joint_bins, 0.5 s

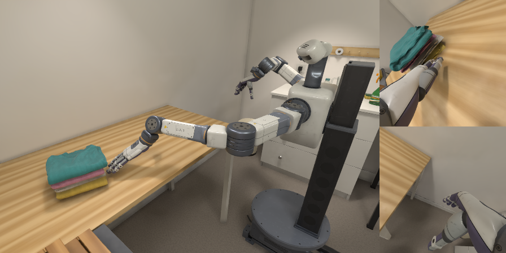R joints 112 35 -80 130 -99 101 -75, 420 -71 931, 2 10 -99, 98 -18 1, 96, tips 15 -12 123, 21 106 124, 4 106 125, -13 107 121, -28 103 103. L joints 97 81 -98 68 65 -62 48, 528 720 775, 0 0 -100, -60 -80 0, 28, tips 56 -104 74, 26 -144 97, 4 -150 107, -17 -144 97, -40 -123 85. Torso joints 470. Base. Camera -109 1161 1315, 56 -72 -42, -79 -62 1

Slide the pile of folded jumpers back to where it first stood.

128 128 128 128 128 128 128 255 128 128 128 128 128 128 128 128 128 128 128 128 128 128 128 128 128 128 132 126 126 132 75 128 128 128 128 128 128 128 126 126 128 128 128 128 128 128 128 128 128 128
